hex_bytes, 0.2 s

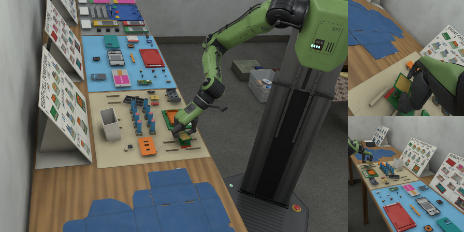R 122 877 1077, -9 100 -1, -84 -8 -54, 24, tips 17 19 107, 17 73 108, 7 44 69, -10 41 61. Base. Camera 922, 6 59 81, 99 -10 0

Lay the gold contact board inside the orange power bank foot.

800800800800800800E5F800800800800800800800800800800800800800800794
